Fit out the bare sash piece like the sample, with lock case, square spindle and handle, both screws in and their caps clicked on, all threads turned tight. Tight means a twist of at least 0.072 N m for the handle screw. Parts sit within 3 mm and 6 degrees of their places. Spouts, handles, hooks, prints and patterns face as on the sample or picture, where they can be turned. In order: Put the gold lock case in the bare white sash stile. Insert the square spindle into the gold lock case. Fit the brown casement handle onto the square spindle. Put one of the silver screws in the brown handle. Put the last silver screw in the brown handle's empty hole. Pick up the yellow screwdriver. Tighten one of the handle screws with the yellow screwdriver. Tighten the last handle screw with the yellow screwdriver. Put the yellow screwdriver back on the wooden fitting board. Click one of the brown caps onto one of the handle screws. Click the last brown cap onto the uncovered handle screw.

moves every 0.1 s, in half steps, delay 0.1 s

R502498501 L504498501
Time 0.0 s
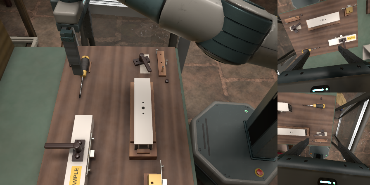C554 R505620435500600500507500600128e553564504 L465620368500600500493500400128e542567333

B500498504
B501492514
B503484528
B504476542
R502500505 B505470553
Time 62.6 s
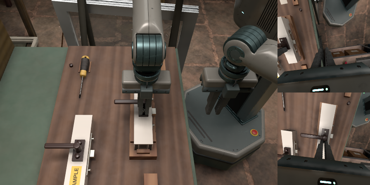C554 R507668354500600500600500502007e513590439 L559659350500600501600500502017e626591298

hold
hold
R502496503499498498500
R501494504
R499494506
R499496508
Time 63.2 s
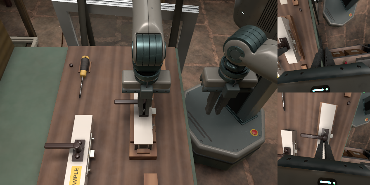C554 R507668354500600500600500503007e513590439 L559659350500600500600500502017e626591298

R499502508
R499508506
R501512504
R501514504
R502510503
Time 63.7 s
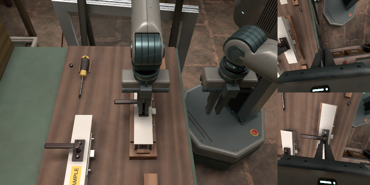C554 R507669355500600499600500503007e512590440 L559659350500600500600500502017e626591298

hold
hold
hold
R500498503502500499516
hold
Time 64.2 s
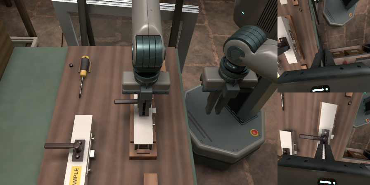C554 R507671355500600500600500503007e512591440 L559659350500600500600500502017e626591298

hold
hold
L500498503500500500540
R502480503 L485488510501496502540
R501458504499500498527 L462476520504492505540
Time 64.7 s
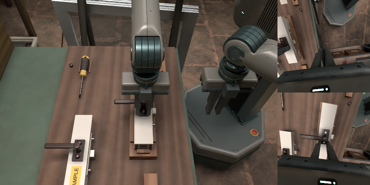C554 R507671355500600500600500503023e513591439 L559659350500600500600500502017e626591298

R492436512 L432460536513478513513
R479426525 L405446550522462521500
R450438550 L382434561535444528500
R420460576 L370426565546432532500e482498507
R399486598 L364422567555426533500
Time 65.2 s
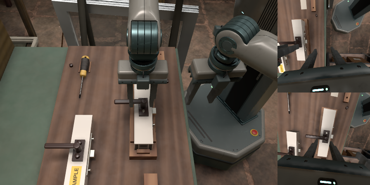C554 R504660357501600500600499503050e512586443 L545652356490599510598508520060e621589300

R385504610500502500500 L360418568562424533500
R383516614 L364418567562430527500
R383526614 L372420561560440521500
R385534612e460524581 L393432552547458514500
R385540612 L416446542532474511500
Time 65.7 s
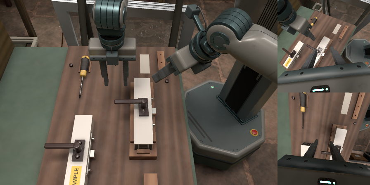C554 R482660378501600500600499502050e501587461 L518636369461585534574507567060e616591302

R386544611 L446464528516486508500
R388548610
R391556604
R398566600
R418570580 L501498502500500500500
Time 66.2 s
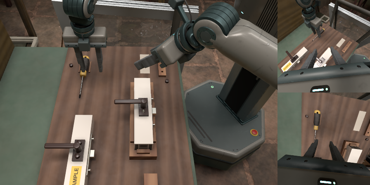C554 R459670399501600500600499502050e494593477 L507629374452578541565500576060e611591304

R445568556
R472552530
R488530514
hold
hold
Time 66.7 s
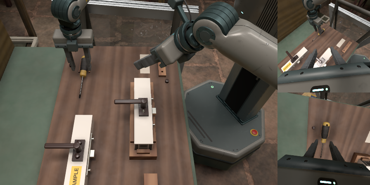C554 R447682410501600500600499502050e491601482 L507629374453578541565500576060e611591304

hold
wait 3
R504498499
hold
R504498499
L501498502
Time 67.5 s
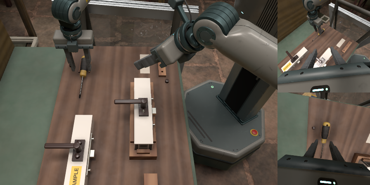C554 R447683410501600500600499502050e491601482 L507629374453578541565500576060e611591304

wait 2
R504516502
R504536502500502503500
R502550503
R502548503
R501532502
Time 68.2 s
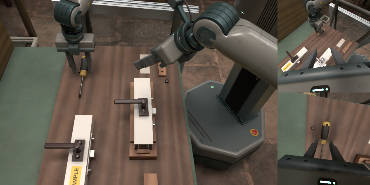C554 R447687410500600500600500501050e491604482 L507629374453578541565500576060e611591304

hold
hold
hold
hold
R501498502500500500460
R501498502500500500460
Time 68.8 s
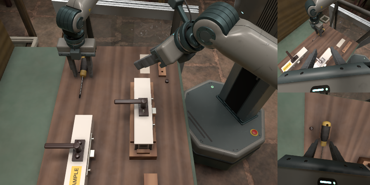C554 R447691410500600500600500501050e491606482 L507629374453578541565500576060e611591304

R502498503500500500460
R504498502500500500490
R506484501499504498490
R507460499498510497490
R517438492494528492500
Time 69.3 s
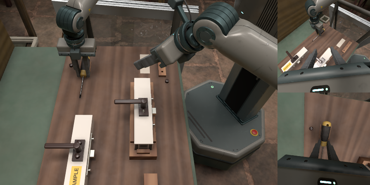C554 R448691410500600500600500500026e491606482 L507629374453578541565500576060e611591304

R532428485490554485500e502468503
R547432478487576474500
R554440475488588469500
R557450472488592463500
R559454471493594459500
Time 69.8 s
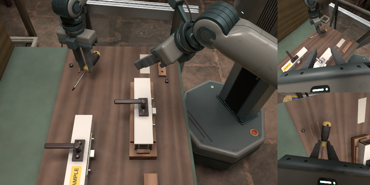C554 R455678406512599490590485459026e491600485 L507629374452578541565500576060e611591304

R559456471496594457500
R560458470501592453500
R560460470504590451500
R562460469507588448500e500500510
R565462469510588446500e499500511
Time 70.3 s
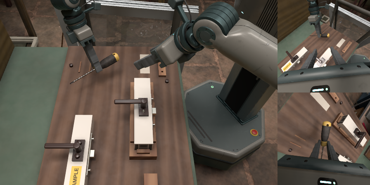C554 R466670400531592475539464415026e490599489 L507629374453578541565500576060e611591304

R566460468513586443500e499500511
R566460468517582441500e499502508
R568458466518580437500
R572456465522576434500
R578452463524572434500
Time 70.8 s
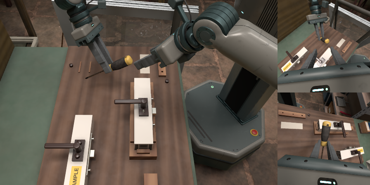C554 R479663393547579461471472409026e490598493 L507629374453578541565500576060e611591304

R575452463522560441500
R569454468518542455500
R551464477510526471500
hold
R515488496
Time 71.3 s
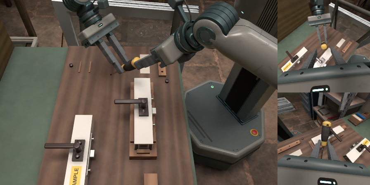C554 R492655386556567452436499423026e490597495 L507629374453578541565500576060e611591304

hold
hold
R501498502500500500500
L501502504
R501498502 L490518513
L477540523
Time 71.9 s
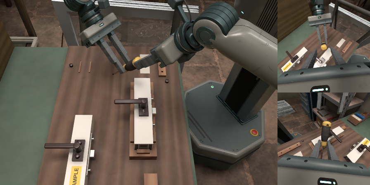C554 R493654386557567452435500424026e490596496 L506629375452578541565500576060e611591304

L468556531
L463564534498500501500e454524519
L463562534e455520521
L466560535e455524521
L469554532e459524520
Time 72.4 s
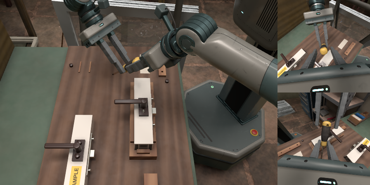C554 R493654386557567452435500424026e490596495 L500641380452578540565500576060e604595307

L471548528e459528520
L481532518
L490516510
hold
hold
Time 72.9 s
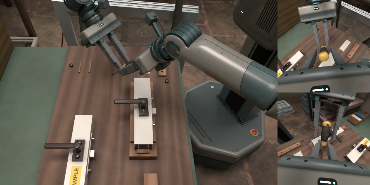C554 R493654386557567452435500424026e490596495 L495649385452578540565500576060e598598310

hold
hold
L503498500500500500460
L503498500500500500460
L503498500500500500460
L503498500500500500490
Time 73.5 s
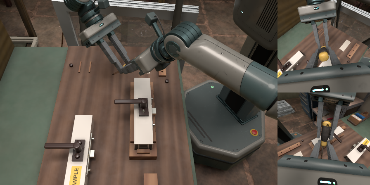C554 R493654386557567452435500424026e490596495 L495649385452578540565500576033e597599310

L503498500500500500490
L501498502500500500490
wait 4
R503498500500500500534
hold
hold
hold
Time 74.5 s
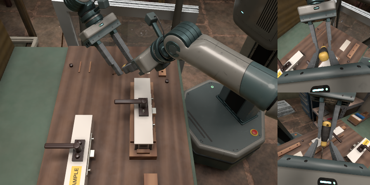C554 R493654386557567452435500424060e490596495 L495649385452578540565500576033e597599310

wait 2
L518514488
L533526477500498500500
L544514462505490493500
L546484455509478485500
L540446448517454466500
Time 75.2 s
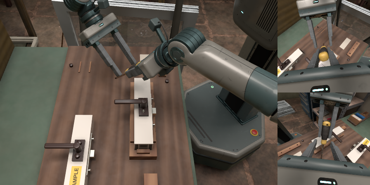C554 R493654386557567452435500424060e490596495 L498652382452578540564500577033e601600307

L533420445524432453500
L525412444528412442500e505410519
L520412445527402440500
L516418446524396440500
L514422448521394443500
